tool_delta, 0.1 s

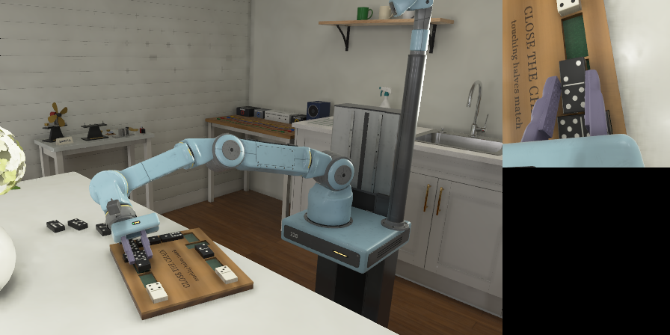R -247 447 818, 44 60 -67, -87 10 -48, 27. Base. Camera 488, 1 27 96, 100 -3 0

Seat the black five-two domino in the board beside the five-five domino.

R498502503500500500498
